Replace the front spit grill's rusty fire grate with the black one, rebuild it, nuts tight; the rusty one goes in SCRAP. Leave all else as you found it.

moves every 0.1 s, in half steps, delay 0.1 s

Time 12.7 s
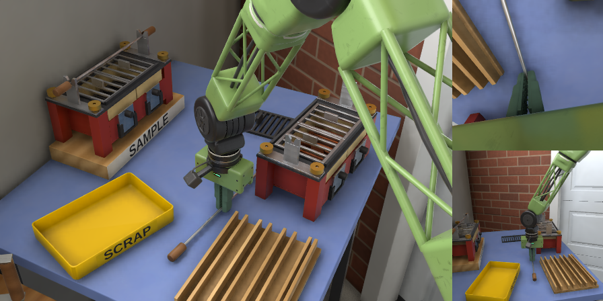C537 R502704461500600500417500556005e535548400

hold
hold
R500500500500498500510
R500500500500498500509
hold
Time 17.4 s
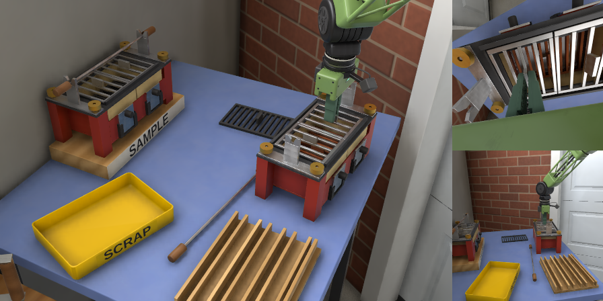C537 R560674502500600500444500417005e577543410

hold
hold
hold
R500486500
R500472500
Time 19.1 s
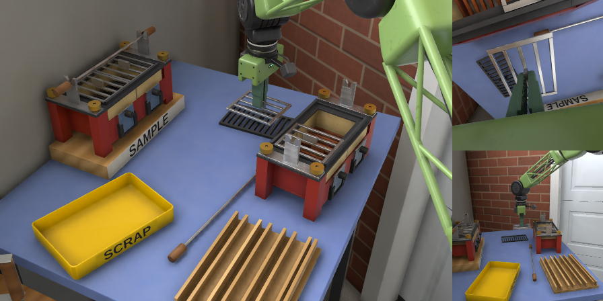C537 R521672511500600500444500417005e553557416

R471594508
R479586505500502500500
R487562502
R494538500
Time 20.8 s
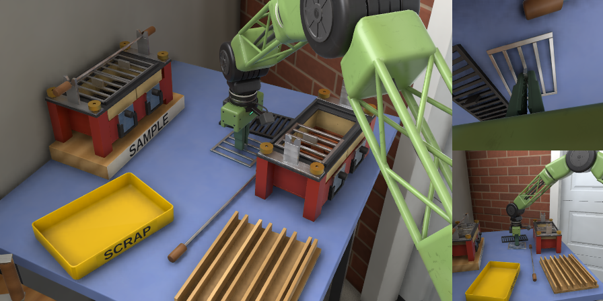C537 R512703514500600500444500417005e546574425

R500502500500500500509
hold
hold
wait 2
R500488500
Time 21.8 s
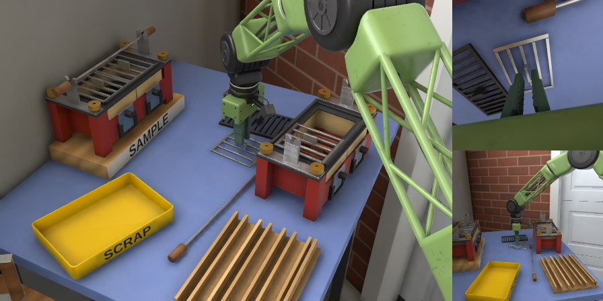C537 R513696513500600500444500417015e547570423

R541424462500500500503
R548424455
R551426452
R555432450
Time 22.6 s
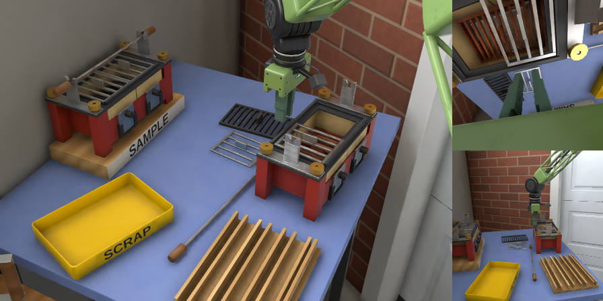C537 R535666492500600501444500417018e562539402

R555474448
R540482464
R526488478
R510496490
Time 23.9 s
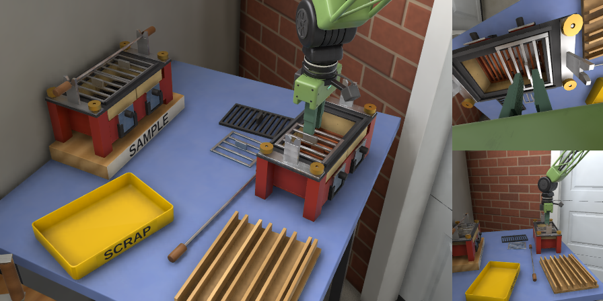C537 R547668481500600500444500417018e570530395

R500530500500500500500
R501512499
hold
hold
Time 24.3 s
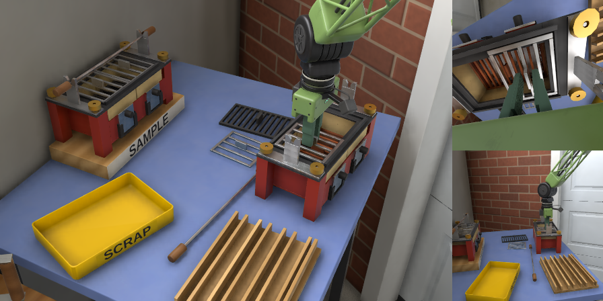C537 R547675481500600500444500417018e569533399

R500498500500500500482
R500500500
hold
hold
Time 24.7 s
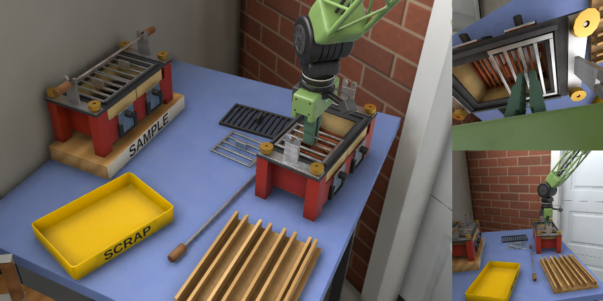C537 R547674481500600500444500417005e569534399

hold
hold
hold
hold
R500488500
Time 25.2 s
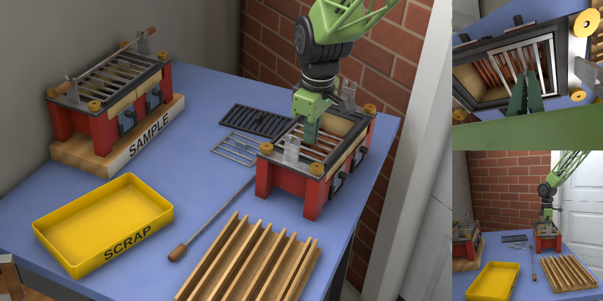C537 R547674481500600500444500417005e569534399

R500472500
R499456499
R493444502
R475428504
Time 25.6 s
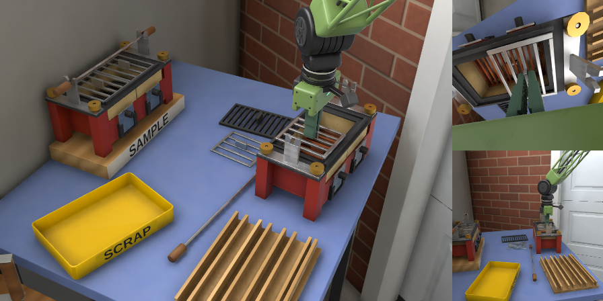C537 R547671481500600500443500417005e569531396

R455424504
R428442506
R410466508
R397492510
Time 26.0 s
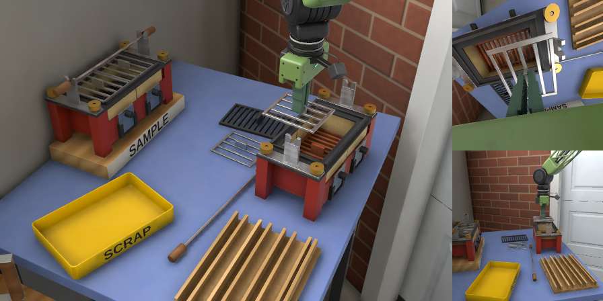C537 R537655482500600500443500418005e566527390

R398512511
R404536511
R411554510
R420566507
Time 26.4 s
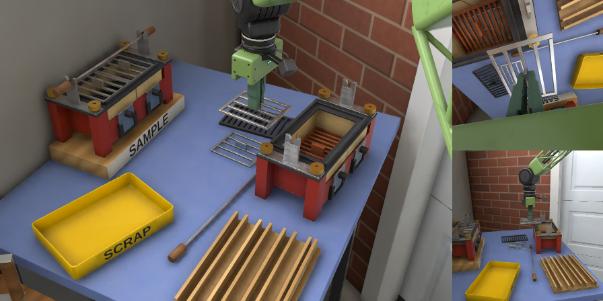C537 R515657484501600500443500418005e553534394

R425574506
R434580506
R437584506
R439584506
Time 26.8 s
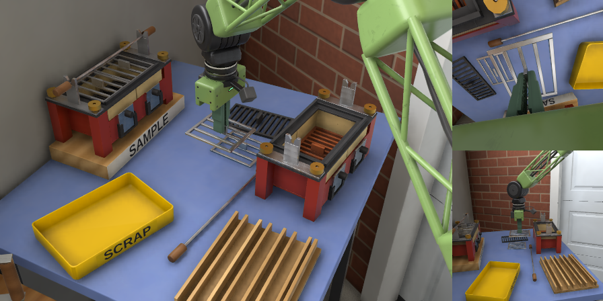C537 R500671485501600499443500417005e541545400

R439584506
R442578506
R449570504
R463550501
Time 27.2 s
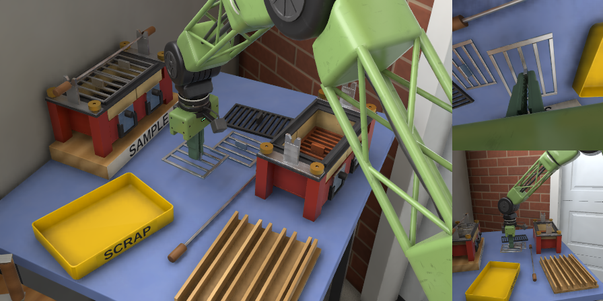C537 R485692487501600499444500417005e530559407

R477530501
R492512500
hold
hold
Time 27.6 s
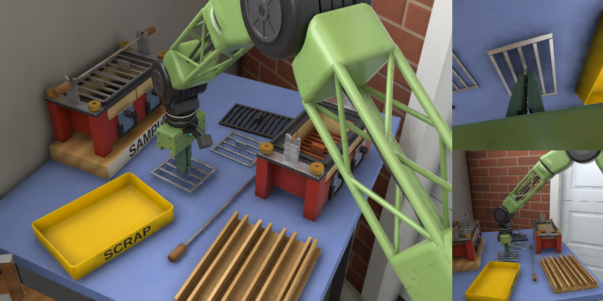C537 R479700487500600500443500418005e525565409

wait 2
R500498500
hold
R500506500
R501512501
R501516501501500501500
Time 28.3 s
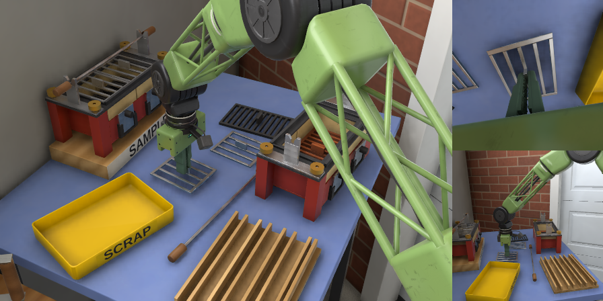C537 R479700487500600500443500417005e525566410

R500512500
R500506500
R500502500
hold
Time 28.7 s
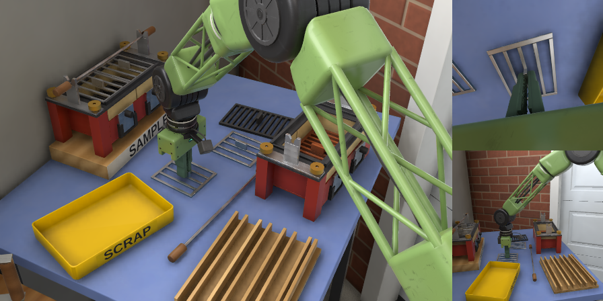C537 R479703487500600500443500418005e525567410

hold
R500502500500500500510
R500502500500500500509
hold
hold
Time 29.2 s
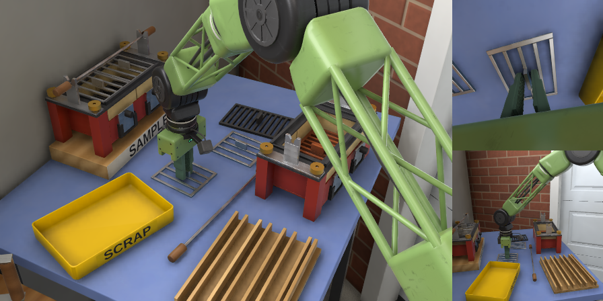C537 R479703487500600500443500417015e525567410

hold
hold
R500486500
R500472500500502500500
R507454501500512500500
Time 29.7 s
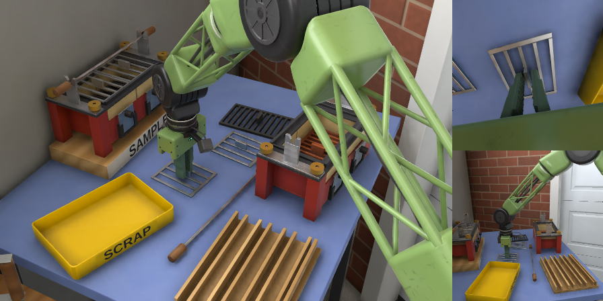C537 R479701487500600500443500418015e525566410

R516446504500528500504
R536442509500550500500
R554448513500566500506
R567454514500572500500
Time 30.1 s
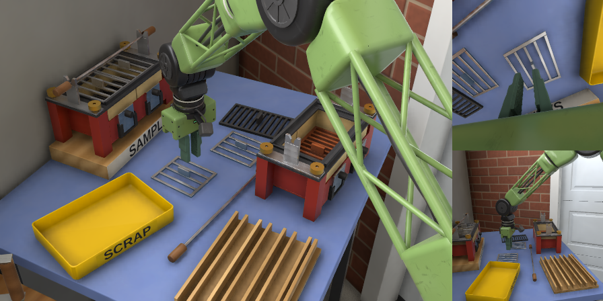C537 R485690489500600500422500437021e529560407

R570454514500572500503
R573456516500574500500
R573456516500574500500
R571456515499572501500
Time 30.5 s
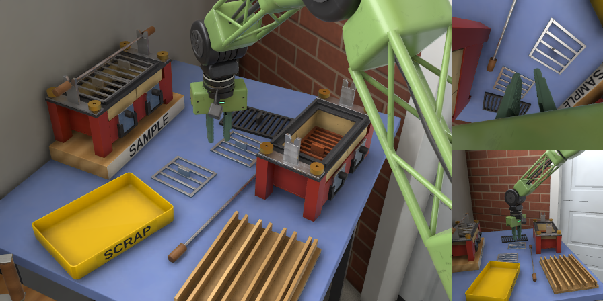C537 R498681492500600500402500481024e540552406

R570456516500572500505
R573458516499574499500
R573460516499574499500
R575464516500574500500
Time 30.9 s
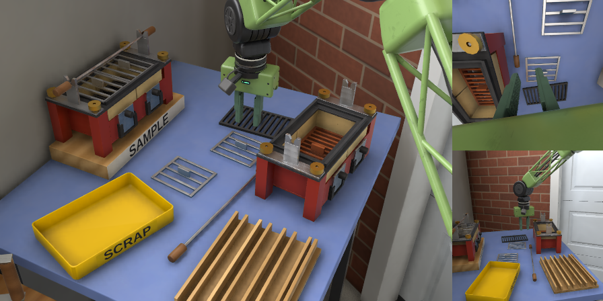C537 R516670496500600500410500543029e551546405

R575470516500572500503
R578472516500572500500
R580474518500574500500
R580474518500574500500
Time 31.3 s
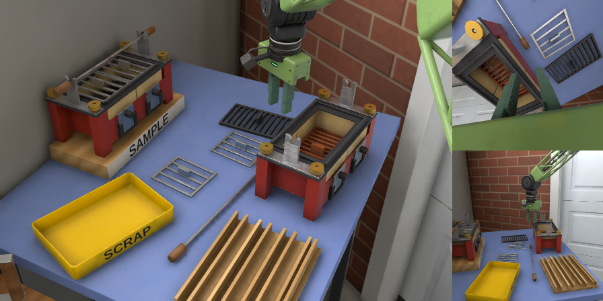C537 R533663499499600500447500585032e561541404

R580476518499572499503
R580474518499572499500
R580476518500574500500
R580478518500574500500
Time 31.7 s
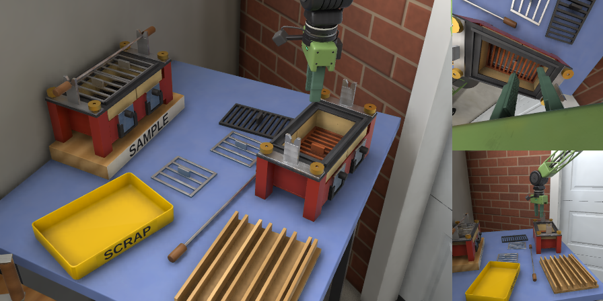C537 R551658503500600500500500600035e572539405

R580480518500572500500
R581486519501572499500
R583490517501574499503
R577500518500574500500
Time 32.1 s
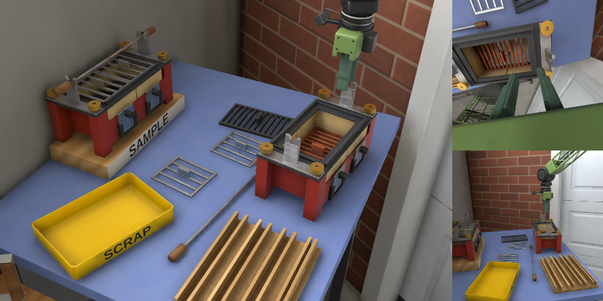C537 R567654507499600500548500588035e582537405

R568512515499572499500
R551528513499568499500
R534536508500560500500
R517532502500544500500
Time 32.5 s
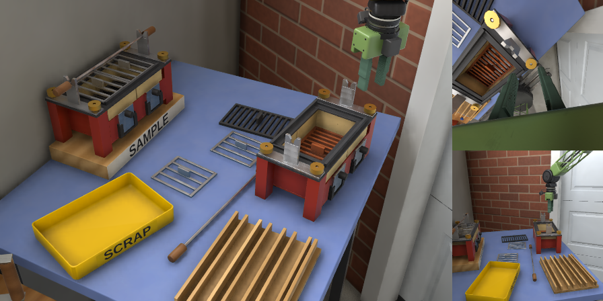C537 R583658510500600500590500545038e590540408

R506524500500526500500
R500514500500512500500
hold
hold
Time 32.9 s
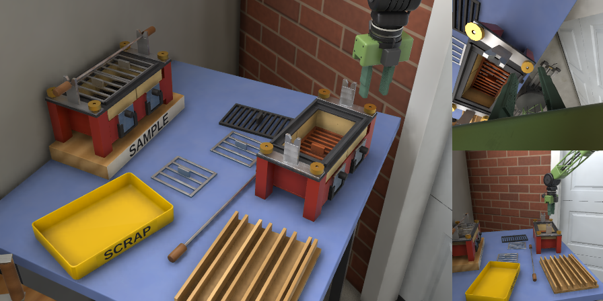C537 R584662511499600500596501528038e591542411

hold
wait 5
R500510500500500500497
R500522500501500499495
R500536500
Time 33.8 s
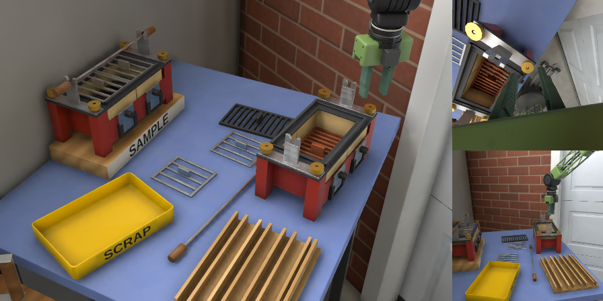C537 R584663511500600500596500528035e591542411

R500542500
R500538500
R500524500
R500510500
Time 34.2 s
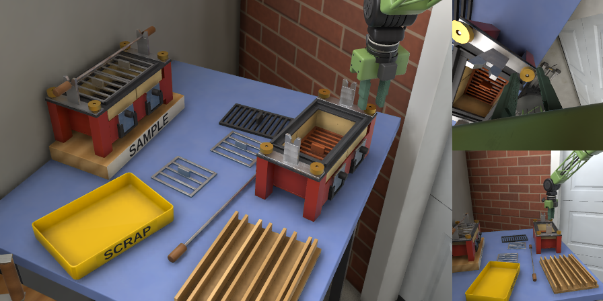C537 R584670511500600500596500528033e590545414

hold
hold
R500500500500500500467
hold
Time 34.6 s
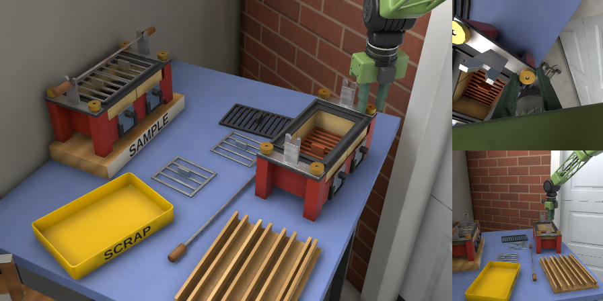C537 R584672511500600500596500528033e590545414

hold
hold
hold
hold
